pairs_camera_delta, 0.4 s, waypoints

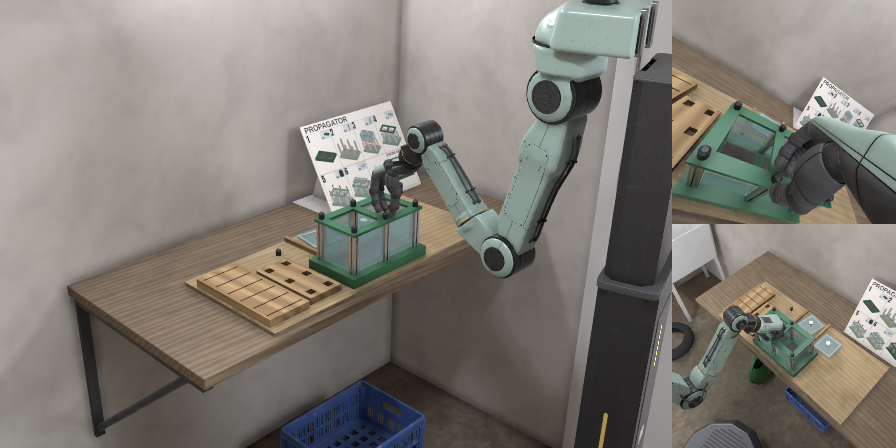R 133 -41 2181, -1 91 41, -50 -36 78, 24, tips 19 35 149, 31 78 150, 8 78 150, -13 49 79. Base. Camera 1913, 0 -91 -41

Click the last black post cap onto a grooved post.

position x=-52 y=-30 z=+2 rotation rx=+0.2 ry=-2.9 rz=-1.7 grip=-1 thumb thumb_x=+0 thumb_y=+1 thumb_z=+0 index index_x=+0 index_y=+0 index_z=+0 middle middle_x=+0 middle_y=+0 middle_z=+0 ring ring_x=+0 ring_y=+0 ring_z=+1 | base forward=+0 left=+0 turn_left=+0.0
